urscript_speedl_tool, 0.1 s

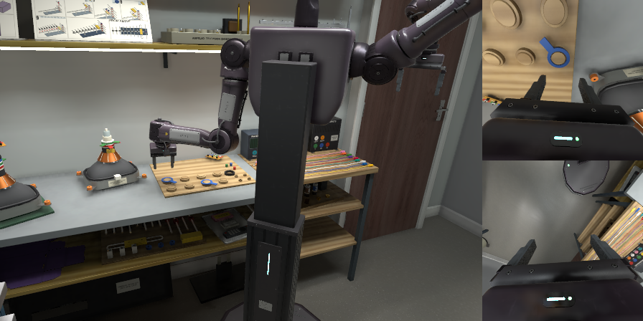R 617 155 1144, 0 100 0, -84 0 55, 110. L -338 567 1389, -11 94 33, -96 -1 -29, 66. Base. Camera 661, 1 36 93, 100 -3 0

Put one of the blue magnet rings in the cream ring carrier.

speedl(in_tool([0.000, 0.000, 0.000, 0.00, 0.00, 0.00]), a=5) # right
rq_move(0) # right
speedl(in_tool([0.053, -0.037, 0.078, 0.04, 0.04, 0.13]), a=5) # left
rq_move(102) # left
set_base([0.000, 0.000, 0.00])
